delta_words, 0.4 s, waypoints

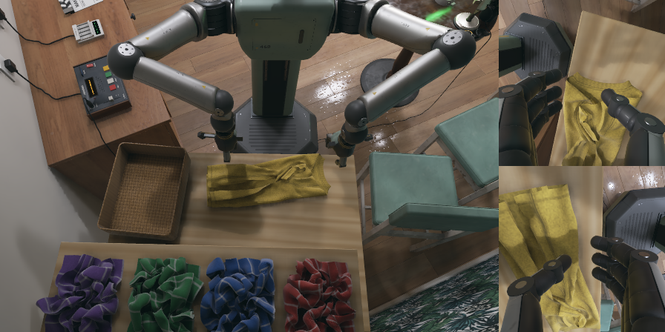R -107 1161 530, 0 100 -1, 2 1 100, 25, tips 0 -22 144, 23 20 146, 0 20 146, -23 20 146. L 286 1149 516, -1 99 15, 15 15 -98, 49, tips 0 34 145, 23 -33 146, 0 -33 146, -23 -33 147. Base. Camera 2008, -2 93 38, 100 3 0

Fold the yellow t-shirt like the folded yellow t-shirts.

R left 1 open 1t500500500i500500500m500500500r500500500 L left 120 down 47 near 27 tipaway 9 tipleft 1 open 1t500500500i500500500m500500500r500500500 B500500500
